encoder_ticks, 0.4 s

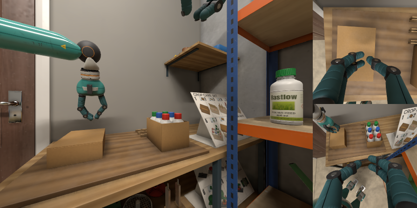R joints 124 44 -39 120 90 -100 154, 384 42 373, 47 42 -78, 66 -75 0, 15, tips 0 -16 145, 12 16 147, -12 16 147. L joints 85 102 -55 115 -95 86 -5, 477 437 151, 24 23 -94, 73 -69 1, 4, tips 0 12 146, 12 -10 147, -12 -7 147. Torso joints 415. Base. Head 23 0. Camera 183 35 198, 92 39 0, 39 -92 0
3464,2551,1599,3408,3067,913,3802,15,0,-16,145,12,16,147,-12,16,147,3017,3206,1417,3356,965,3029,1985,4,0,12,146,12,-10,147,-12,-7,147,415,0,0,2048,2307,2049

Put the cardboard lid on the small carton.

3464,2551,1599,3408,3067,913,3802,15,0,-16,145,12,15,147,-12,15,147,3017,3206,1417,3356,965,3029,1986,29,0,25,146,12,-26,147,-12,-26,147,415,0,0,2048,2307,2048
